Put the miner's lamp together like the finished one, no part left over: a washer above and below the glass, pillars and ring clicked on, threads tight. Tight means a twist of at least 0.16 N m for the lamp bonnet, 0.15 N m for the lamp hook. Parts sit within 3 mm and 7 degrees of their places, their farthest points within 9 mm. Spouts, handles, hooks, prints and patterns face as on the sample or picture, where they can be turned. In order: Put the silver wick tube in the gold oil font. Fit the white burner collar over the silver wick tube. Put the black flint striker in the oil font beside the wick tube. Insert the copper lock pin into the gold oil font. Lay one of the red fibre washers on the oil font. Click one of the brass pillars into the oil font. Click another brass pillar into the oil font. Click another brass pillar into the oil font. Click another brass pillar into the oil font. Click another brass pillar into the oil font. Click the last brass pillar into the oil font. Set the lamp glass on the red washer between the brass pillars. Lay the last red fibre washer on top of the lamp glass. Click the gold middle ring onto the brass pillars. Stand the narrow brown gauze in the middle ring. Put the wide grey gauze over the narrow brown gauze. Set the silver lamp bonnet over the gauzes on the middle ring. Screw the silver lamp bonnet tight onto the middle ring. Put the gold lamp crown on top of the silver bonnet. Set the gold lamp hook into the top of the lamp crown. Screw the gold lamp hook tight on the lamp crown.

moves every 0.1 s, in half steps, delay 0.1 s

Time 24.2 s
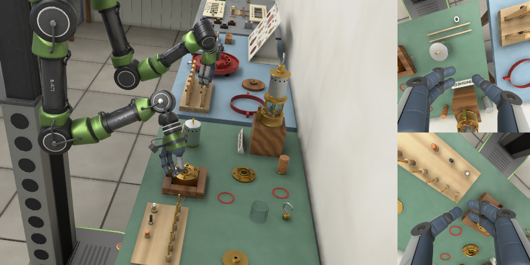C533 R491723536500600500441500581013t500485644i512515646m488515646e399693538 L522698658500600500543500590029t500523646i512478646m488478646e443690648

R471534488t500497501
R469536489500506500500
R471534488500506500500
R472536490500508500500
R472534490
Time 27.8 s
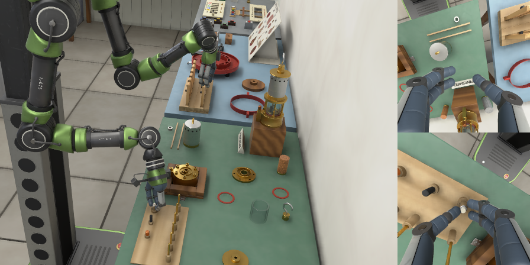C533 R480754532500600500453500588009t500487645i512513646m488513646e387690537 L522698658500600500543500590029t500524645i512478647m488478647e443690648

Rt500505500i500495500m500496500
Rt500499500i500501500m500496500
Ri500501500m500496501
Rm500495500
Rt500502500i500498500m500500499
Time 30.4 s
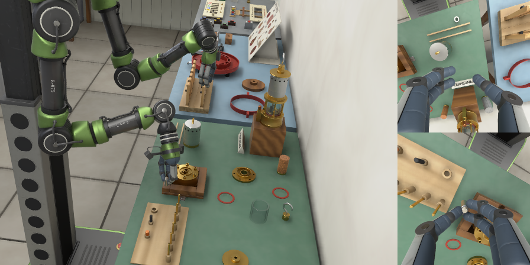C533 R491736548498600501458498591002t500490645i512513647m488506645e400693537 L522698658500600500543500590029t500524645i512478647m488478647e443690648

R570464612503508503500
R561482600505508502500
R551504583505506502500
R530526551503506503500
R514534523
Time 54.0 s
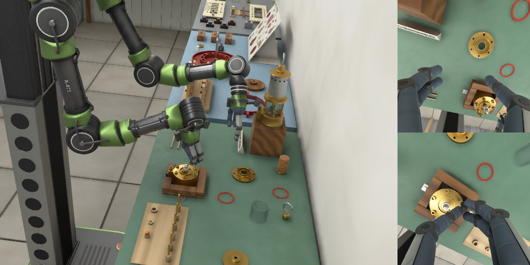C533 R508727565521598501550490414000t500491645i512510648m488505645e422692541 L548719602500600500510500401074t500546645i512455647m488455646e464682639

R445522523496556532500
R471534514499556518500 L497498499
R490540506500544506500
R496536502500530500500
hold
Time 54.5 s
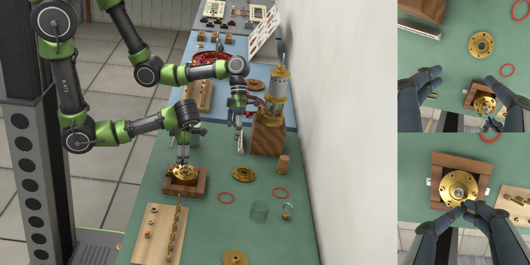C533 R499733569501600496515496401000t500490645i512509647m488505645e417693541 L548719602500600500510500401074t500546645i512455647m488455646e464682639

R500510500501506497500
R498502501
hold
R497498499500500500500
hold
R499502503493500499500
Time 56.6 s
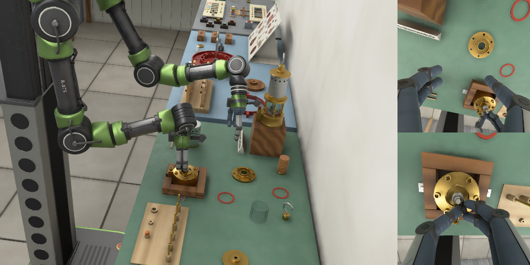C533 R500739569504599489510489401000t500490646i512509647m488505645e415693541 L548719602500600500510500401074t500546645i512455647m488455646e464681639

Rt500498499i500502500m500503500
Rt500497499i500503499m500504500
Rt500496500i500504500m500505500
Ri500505500m500506501
R499496498t500496500m500507501
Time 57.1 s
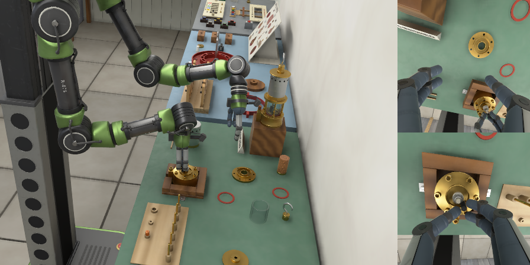C533 R500739569504599489510489401008t500486645i512513647m488509645e415693541 L548719602500600500510500401074t500546645i512455647m488455646e464681639

R497482499t500495500i500504499m500508501
R497464499500502500500
R495440493501508502500
R491430482503516501500
R479448448505524502500
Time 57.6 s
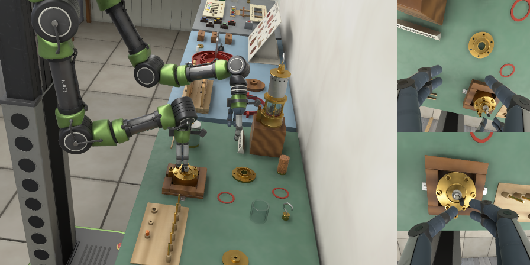C533 R499730568504599490506490401020t500481645i512518646m488518646e415693541 L548719602500600500510500401074t500546645i512455647m488455646e464681639

R467480414505528502500
R457508390505528502500
R455520385504528500500
R454524383503528501500
R454526383503528501500
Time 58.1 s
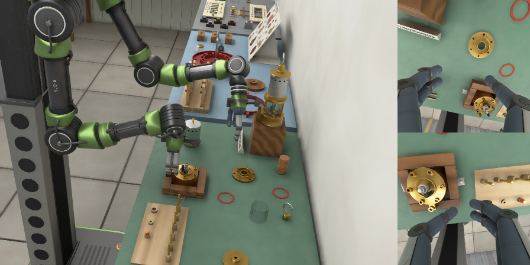C533 R491730546501600494485494401021t500481645i512518646m488518646e404693540 L548719602500600500510500401074t500546645i512455647m488455646e464682639

R455526385503526501500
R455526385503526501500
R454526383503526501500
R456526382502528499500
R456528382502528499500
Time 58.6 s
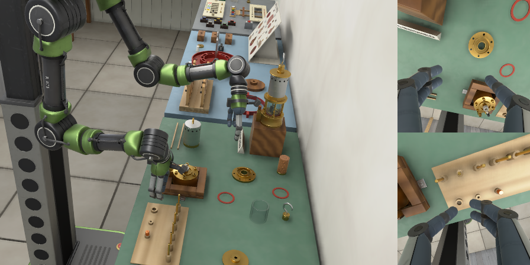C533 R482736521500600498466498406021t500481645i512518646m488518646e400693545 L548719602500600500510500401074t500546645i512455647m488455646e464681639

R456532388502528499500
R464542409503526501500
R475552435502522499500
R485552463502516499500
R491544484500510500500
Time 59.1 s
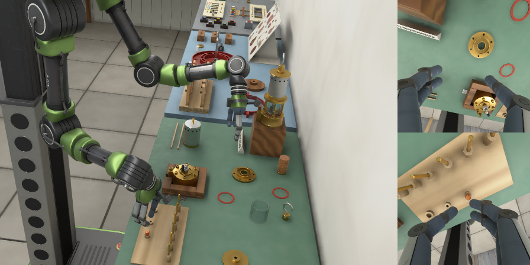C533 R475745503500600501449501414021t500481645i512518646m488518646e402693546 L548719602500600500510500401074t500546645i512455647m488455646e464681639

R496526495
R498512501
hold
hold
hold
hold
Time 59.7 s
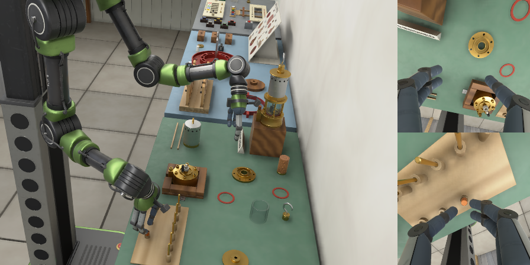C533 R475749503500600500448500415021t500481645i512518646m488518646e402693546 L548719602500600500510500401074t500546645i512455647m488455646e464681639

hold
R499498503
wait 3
R496504502
R496514500
R496528500
R496538500
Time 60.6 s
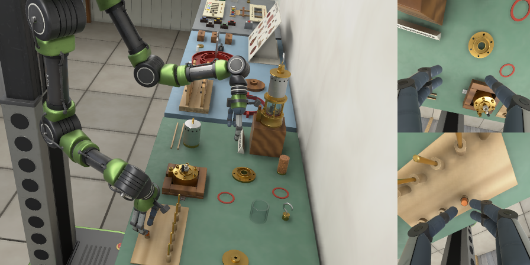C533 R475750503500600500448500415021t500481645i512518646m488518646e402693546 L548719602500600500510500401074t500546645i512455647m488455646e464681639

R498530501
hold
hold
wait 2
Rt500504500i500496500m500496500
hold
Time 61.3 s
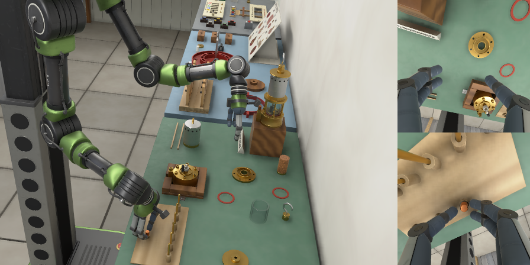C533 R475755503500600500448500415020t500481645i512518646m488518646e402693546 L548719602500600500510500401074t500546645i512455647m488455646e464681639

Rt500504500i500496500m500496500
Rt500504500i500496500m500496500
Rt500504500i500496500m500496500
Rt500504500i500498500m500496500
Rt500504500i500501500m500496500
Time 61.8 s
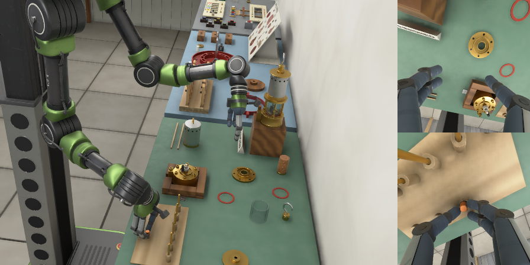C533 R475755503500600500448500415009t500487645i512513647m488513646e402693546 L548719602500600500510500401074t500546645i512455647m488455646e464681639

Rt500499500m500496500
Rm500495500
Rm500495500
Rt500502499i500498499m500500499
Rt500505499i500496499m500499499
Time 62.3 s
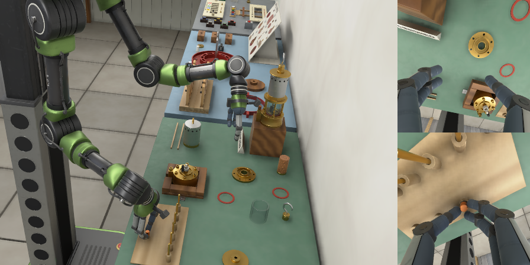C533 R475755503500600500448500415006t500487645i512514647m488506647e402693546 L548719602500600500510500401074t500546645i512455647m488455646e464681639

Rt500505499i500496499
hold
R498488501i500496499
R498470501i500495499
R500446511497498499500
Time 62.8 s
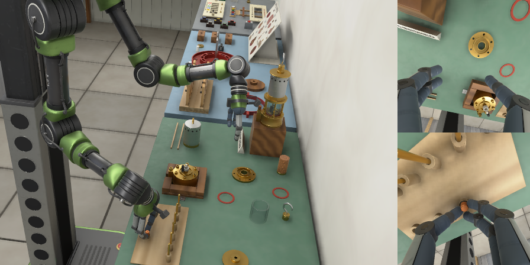C533 R475754503500600500448500415003t500490645i512514647m488505646e402693546 L548719602500600500510500401074t500546645i512455647m488455646e464681639

R504426531497496499500t500503499i500495498m500499500
R511426563496496502500
R516442597499494503500
R523460623498494501500
R525470635498494501500
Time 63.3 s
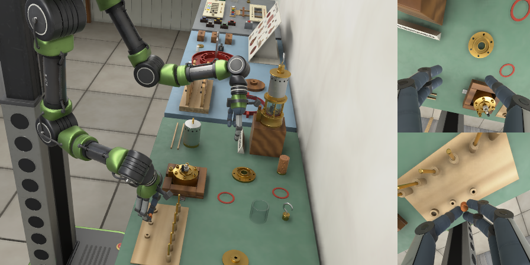C533 R477741514499600498450498413002t500490645i512513647m488505646e396692548 L548719602500600500510500401074t500546645i512455647m488455646e464681639

R524474637498494501500
R524474637498494501500
R525474639500494500500
R527474638500494500500
R527476638500494500500
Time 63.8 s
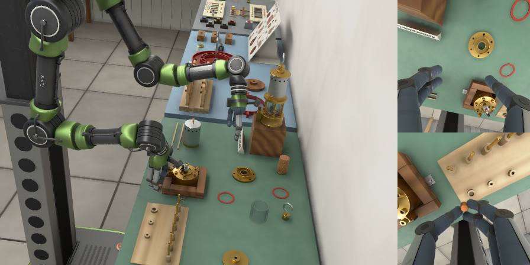C533 R482736540498600496454495411002t500490645i512513647m488505646e391691543 L548719602500600500510500401074t500546645i512455647m488455646e464681639

R527476638498494501500
R526486630498494501500
R521504615
R515524585500496500500
R508538546
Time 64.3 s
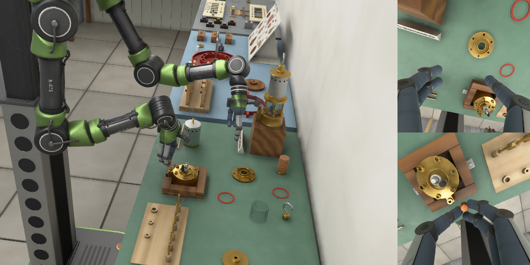C533 R488732568497600493458493410002t500490645i512513647m488505646e399693538 L548719602500600500510500401074t500546645i512455647m488455646e464681639

R503534518
R499522503
hold
R497502499
hold
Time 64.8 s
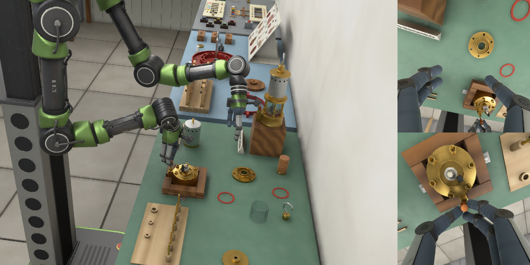C533 R489738574497600494459493409002t500490645i512513647m488505646e401693537 L548719602500600500510500401074t500546645i512455647m488455646e464681639

hold
R497500499501498497500
R497504497502498495500
R497506497503500492500
R497508499
R499510498
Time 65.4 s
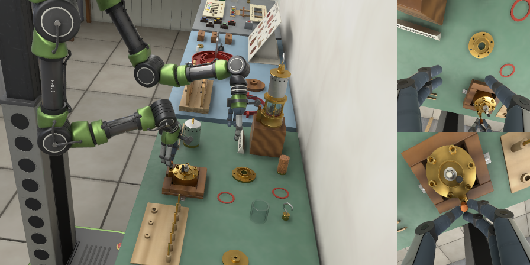C533 R489739574500600495459495409002t500490645i512513647m488505646e399693537 L548719602500600500510500401074t500546645i512455647m488455646e464681639

R499510498
R498510501
R498510501
R498510501
R497508499
